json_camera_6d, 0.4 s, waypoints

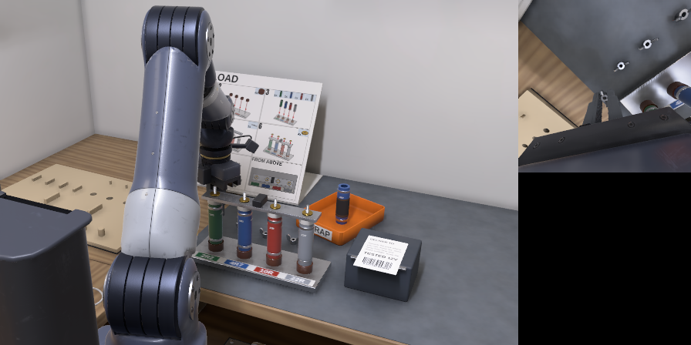R -93 81 1296, -1 91 41, 68 31 -67, 13. Camera 652, 1 -91 -41
{"arm": {"position": [-0.093, 0.081, 1.296], "rotation": [0.736, -0.266, 0.622, 0.677, 0.310, -0.668], "gripper": 0.013}}

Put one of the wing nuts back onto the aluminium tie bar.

{"arm": {"position": [-0.089, -0.015, 1.212], "rotation": [0.516, -0.342, 0.785, 0.857, 0.217, -0.468], "gripper": 0.000}}
